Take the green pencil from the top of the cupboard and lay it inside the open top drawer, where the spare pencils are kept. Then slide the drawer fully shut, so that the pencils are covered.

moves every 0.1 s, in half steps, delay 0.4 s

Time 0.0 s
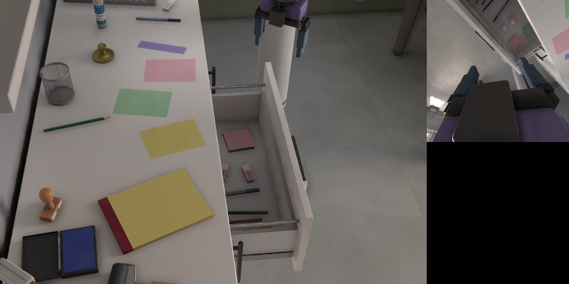C546 R539700526500600500411500545094e534609584

hold
R492504499500502500500
R477508499500504500492
R453514498497508501500
R430522498495512502494
R413530495495516502500
R405532496497518503494
R401532495496518505500
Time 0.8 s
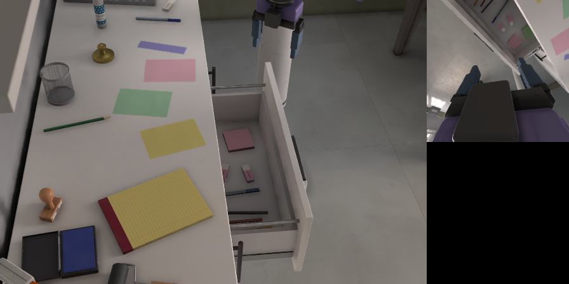C546 R535702526500600500412500547086e533610584

R401532495494518504493
R401532495494518504500
R400532496496518505494
R403532495496518505500
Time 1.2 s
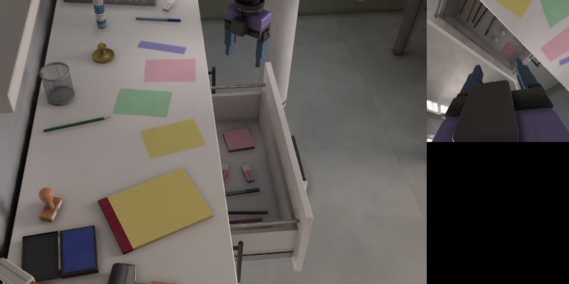C546 R516708525498600497419500558074e526612582

R401534495496518505494
R400534496496518505500
R403532495496518505493
R401532495496518505500
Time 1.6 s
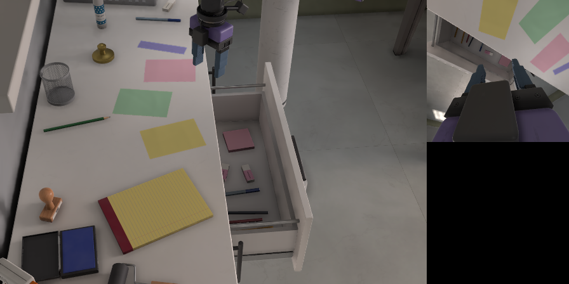C546 R494715524494600494427500569061e515616578

R401532495496518505494
R400534496496518505500
R403536495497518507495
R403540495497520507500
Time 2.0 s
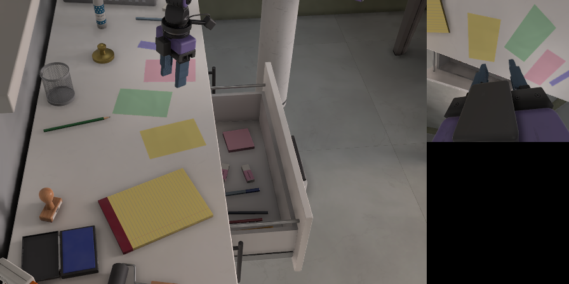C546 R472723522490599492438500578048e504623574

R405542494496518505495
R407546495496518505500
R412550495498518506500
R420552496498516506500
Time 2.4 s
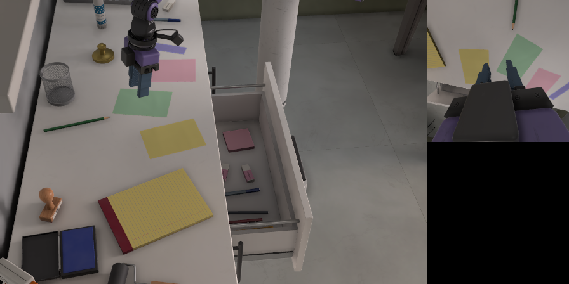C546 R450731521485598491449500586037e492634571

R431554496498514506500
R450546495498510506500
R471532497499506504500
R484518498499504502500
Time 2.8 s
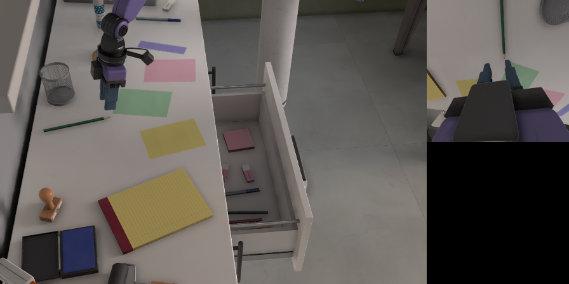C546 R430741520481598492462500592032e481650569

R492510499
R496504499
R498502499
hold
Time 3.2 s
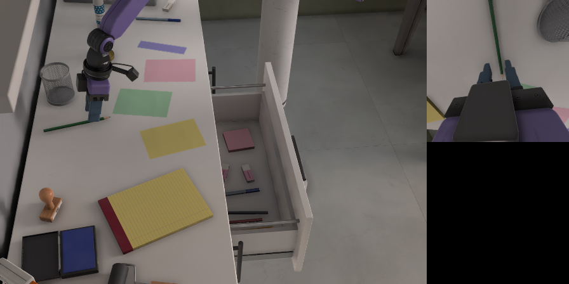C546 R420750520478597492468500595032e476665568

hold
R502500501500502500495
R500502500
R496506500500500500493
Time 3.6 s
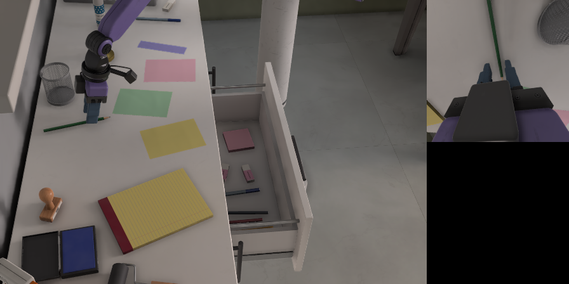C546 R419751520477597492469500595032e476668568

R494508504
R494508504
R495508502
R497510501
R500510500
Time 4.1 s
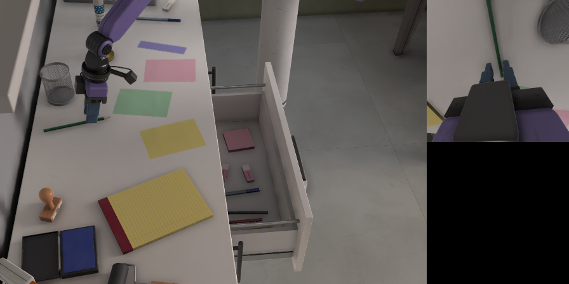C546 R419752520477597492469500595025e476669568

R498508499
R498510499
R500510500
R502510501
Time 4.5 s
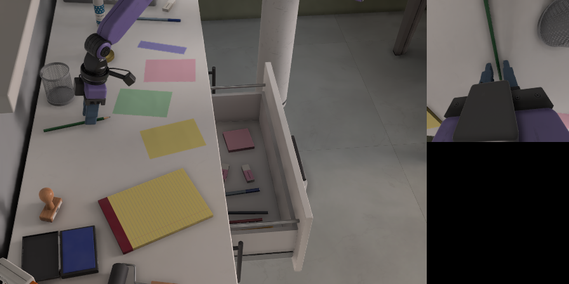C546 R418754520477597492469500595025e475671568

R502514501
R500500500
hold
hold
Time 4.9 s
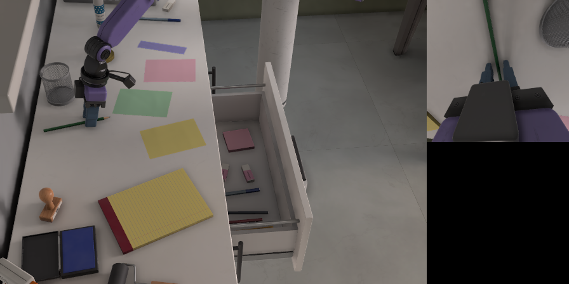C546 R418755520477597492469500595025e475673568

hold
hold
hold
R500500500500500500475
hold
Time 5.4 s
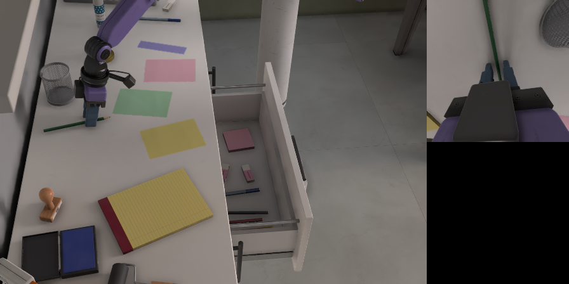C546 R418755520477597493469500595025e475673568

hold
hold
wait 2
R504486500
R512468498
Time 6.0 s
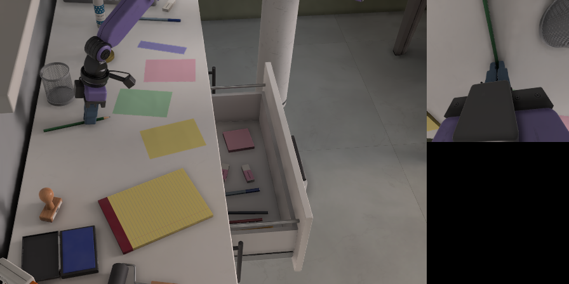C546 R418755520477597493469500595006e475673568

R528450494501502498500
R547442491501504496500
R572454486502504494500
R593472483503504493500
R603486481503504493500
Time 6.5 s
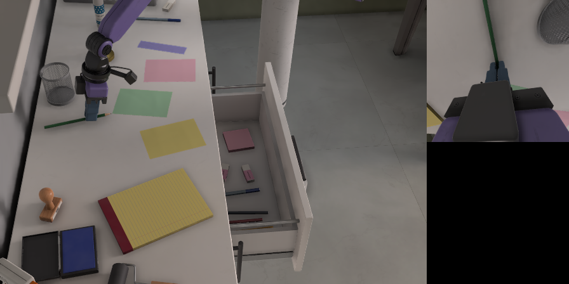C546 R420751520477597493470500595006e475668568

R604494482503504493500
R605498480501504492500
R605498480501504492500
R605496480501504492500
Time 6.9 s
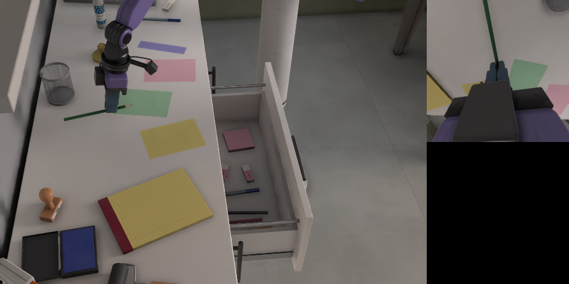C546 R437742517481598495473500596006e483653565

R604496482504506491500
R604498482504506491500
R606498482501504492500
R607498481501504492500
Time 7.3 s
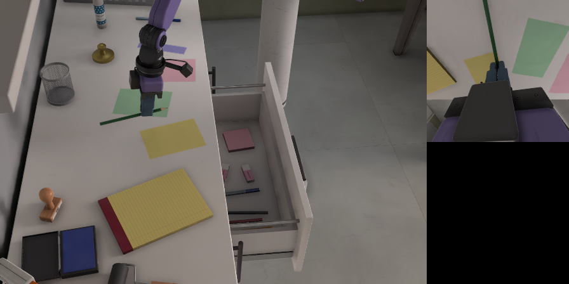C546 R460741513486599496476500597006e494644561

R605498480501504492500
R605496480501504492500
R604496482501504492500
R604498482501506492500
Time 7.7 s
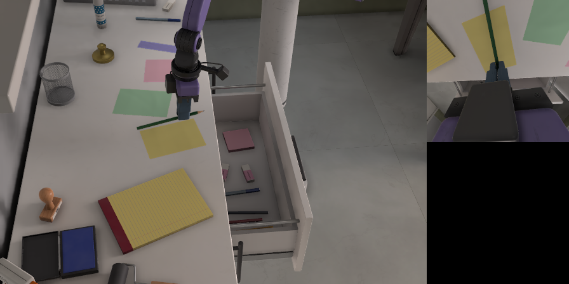C546 R484741509492600498479500598006e506639557

R604500482501506492500
R605502480501506492500
R604502482502506490500
R597502483502504490500e543510489
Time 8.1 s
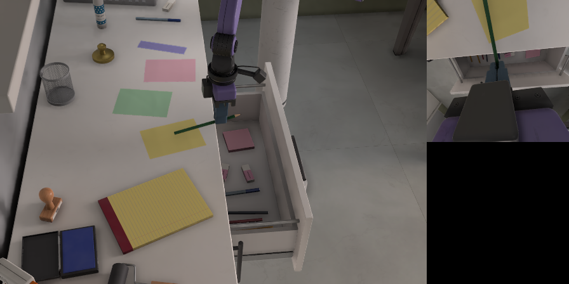C546 R507740505498600499483500598006e518637553

R584504484501504492500
R561504488500504494500
R540502492500504496500
R521502496500502496500
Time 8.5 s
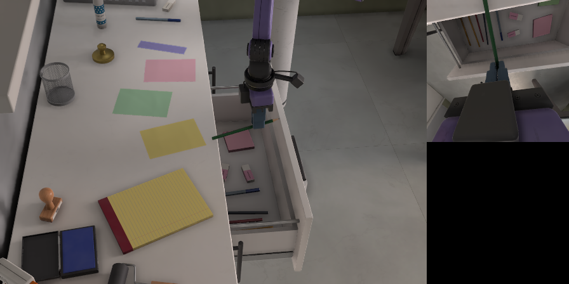C546 R530740501505600501487500599006e531636549

R512502498
hold
R500500500
hold
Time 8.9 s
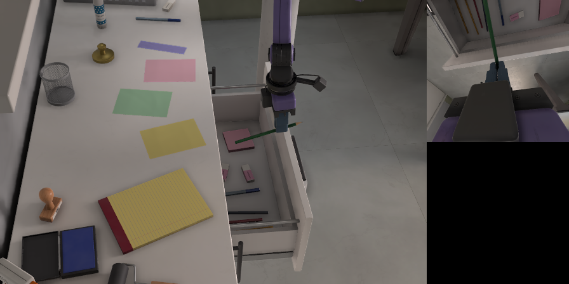C546 R542741499509600501490500600006e537638548

hold
R494514500500500500506
R487530499
R479552498
R471568497
R461578495
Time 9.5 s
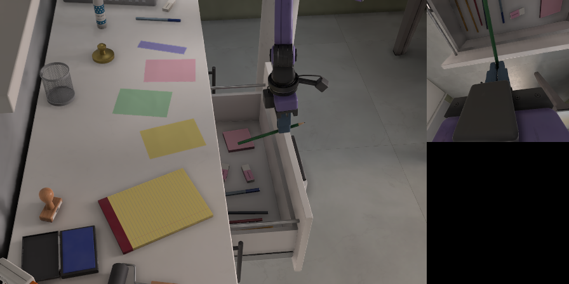C546 R543741498510600501490500599006e538638547

R457580495499500502500
R454580497499500504500
R454580497499500504500
R457580495500500504500
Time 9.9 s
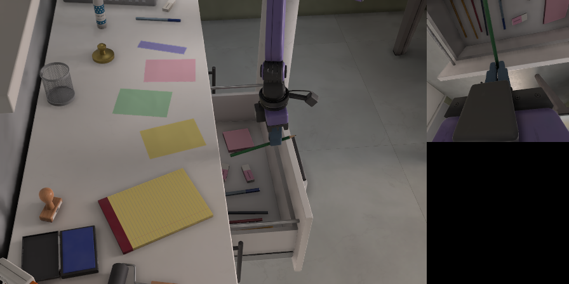C546 R538754498510599501490500599007e535646544

R463580496500500506500
R473576498
R479570498499500504500
R486564497
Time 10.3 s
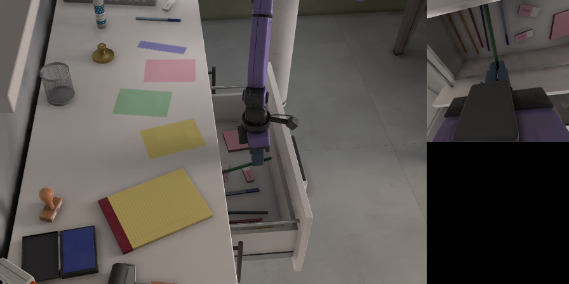C546 R527772497508600501490500600007e529661539

R490558498499500502500
R494552500
R496546500499500502500
R498542499
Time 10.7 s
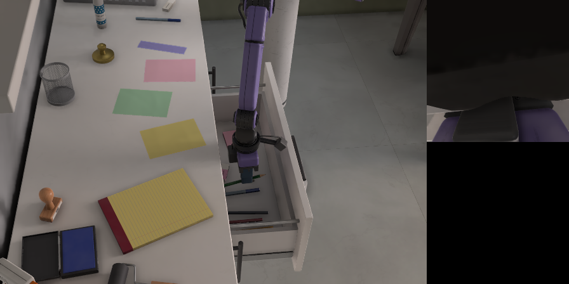C546 R522788496505600501490500599007e526677538

R500538500
R500536500
R498532499499500502500
R498528499
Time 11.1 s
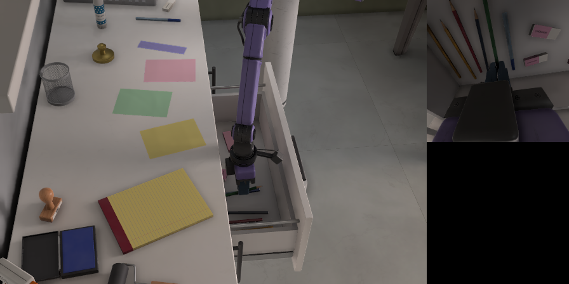C546 R520800496504600501490500599007e526690539

R498524499
R502520501
R502516501500500500512
R500510500
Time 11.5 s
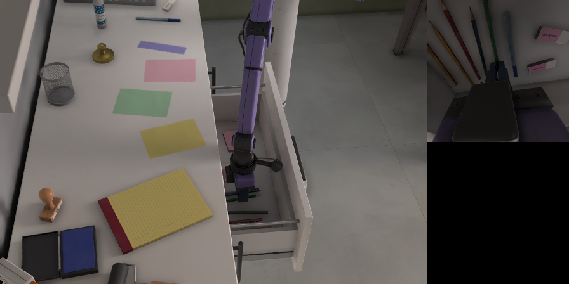C546 R520807496503600501490500599007e527700541

hold
hold
hold
hold
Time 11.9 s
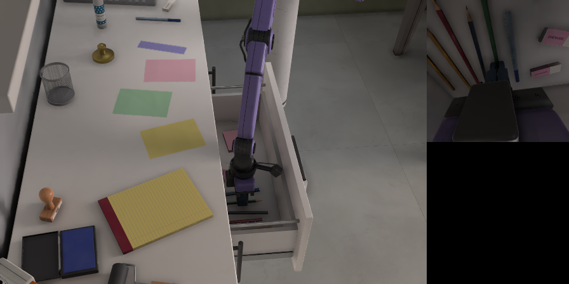C546 R520811496502600501490500600006e528707544

hold
hold
hold
R500484500
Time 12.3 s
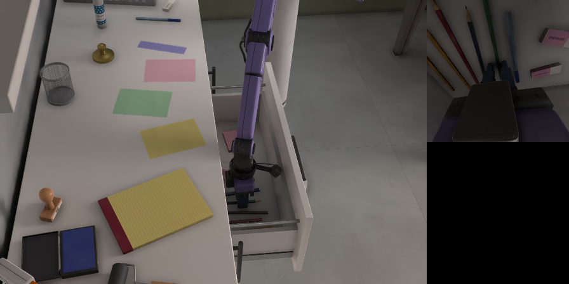C546 R520811496503600501490500600018e528708544

R500464500
R502438501499500497500
R504416501
R508402501501500498500
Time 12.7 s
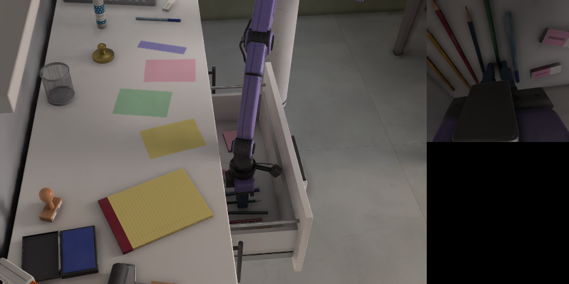C546 R520811496503600501490500600018e528708544

R516396502
R520396508502500501500
R525400512501500503500
R534404518501500507500e526402517
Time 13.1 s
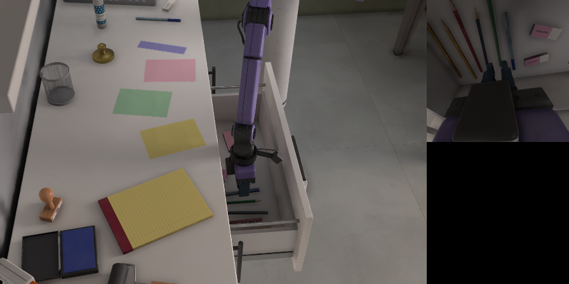C546 R521796496504600500490501599018e526690539

R541406521501500509500
R553420528501500509500
R571438533501500509500
R584462538501500509500
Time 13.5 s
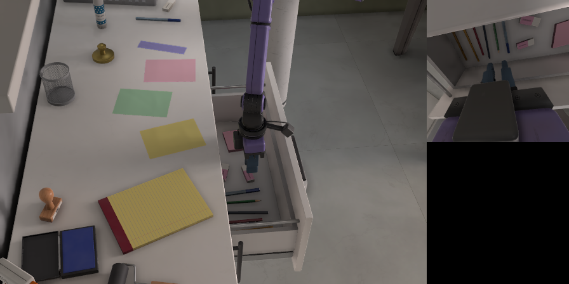C546 R526773498502600500490501600018e529665538

R591482541501500507500
R589506540500500506500
R580526537500500506500
R556552527500500504500
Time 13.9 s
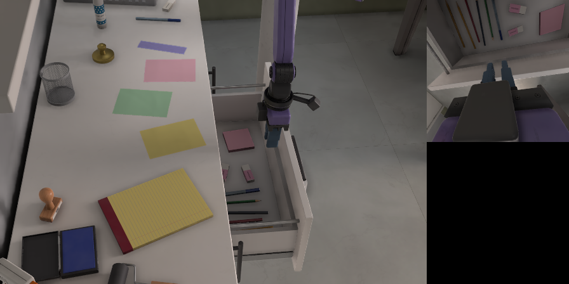C546 R539757504495600499490500599018e539646543

R526568515
R498562506
R479546498500500500500
R463526496499500504500
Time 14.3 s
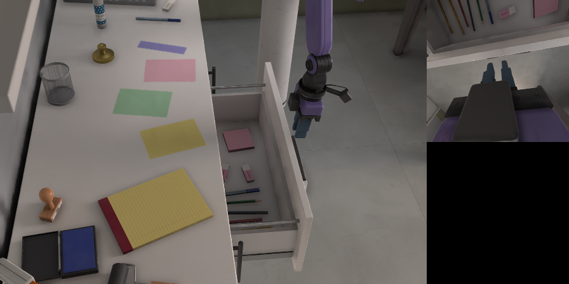C546 R557759513490599499490500599018e554642545

R450510495499500508500
R431502494498500514500
R411502492497502523500
R407502491498502525500
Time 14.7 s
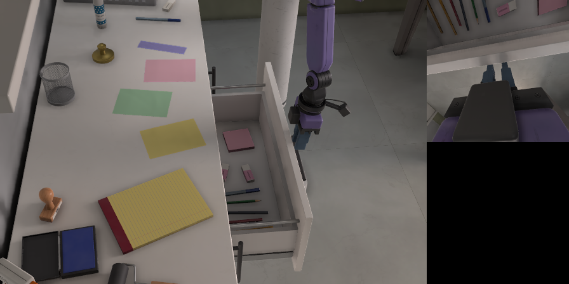C546 R556772514489599499490500599018e557652541

R411502490498500525500
R409502491497498525500
R409502491497500525500
R417502492497500523500
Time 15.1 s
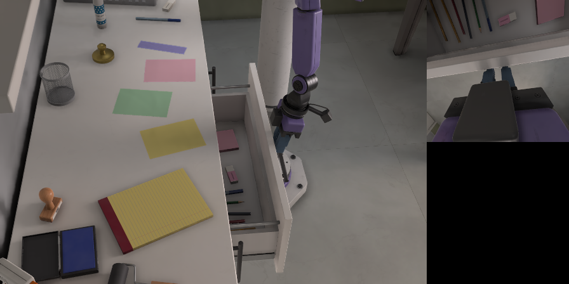C546 R540772512476597498491500600018e551655540

R426502492499500519500
R434502493498500514500
R444502495499500513500
R457500495499500508500
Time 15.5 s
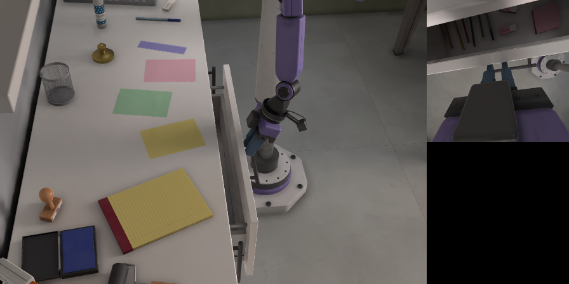C546 R520773510459591496490500600018e543659540

R464500498500500506500
R473500498
R482500497
R490500498
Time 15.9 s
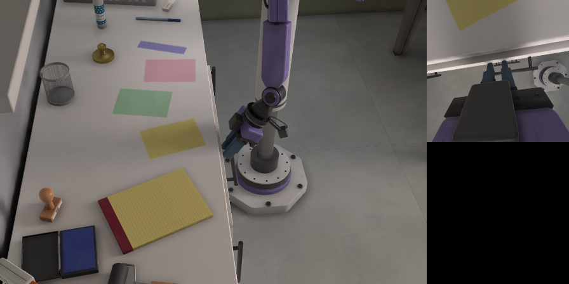C546 R507773509449586495490500600018e536663540

hold
hold
R504496500499500502504
R519490501499500502524
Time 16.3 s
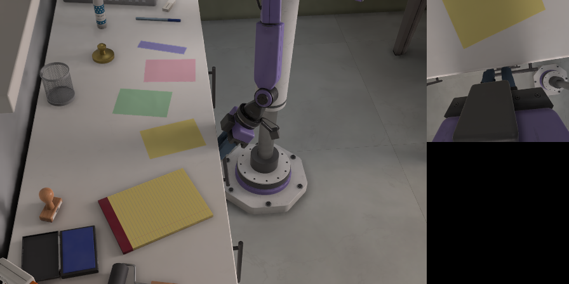C546 R502773508448585495490500600019e533664540

R542478504500498500500
R558468506501498498540
R562460506500500500540
R556456505500500500540
R540466503500500500535
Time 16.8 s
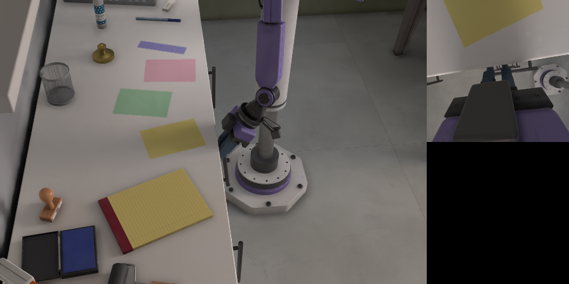C546 R504772508447585495491500600018e534663541

R527478502
R512490503
hold
R500500500
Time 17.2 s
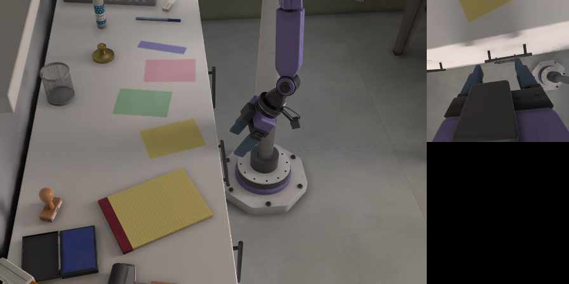C546 R516764510448585494490500599085e543655542

hold
hold
hold
hold
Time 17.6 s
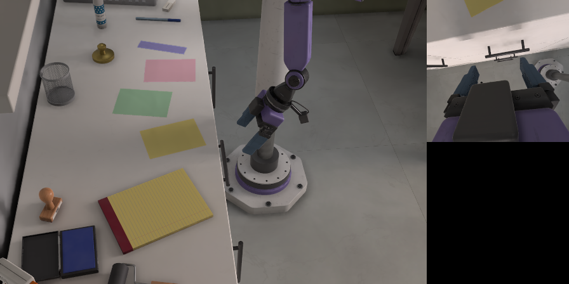C546 R520761510448585494490500599093e545652543

hold
hold
hold
hold
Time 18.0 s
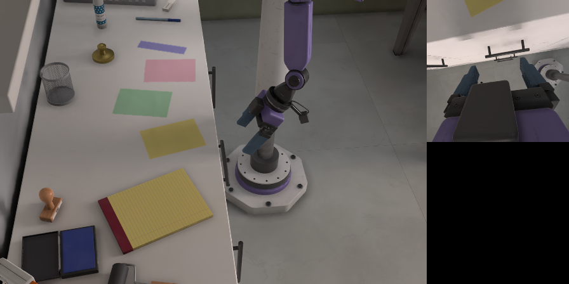C546 R520761510448585494490500599093e545652543

hold
hold
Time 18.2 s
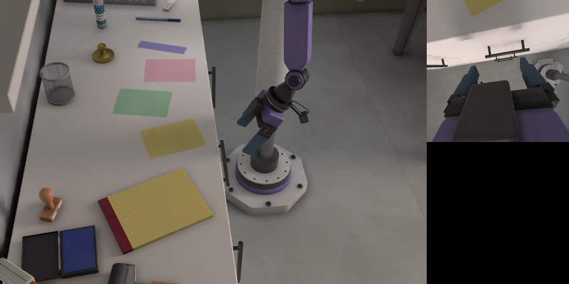C546 R520761510448585494490500599093e545652543

hold
hold
hold
hold
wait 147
done
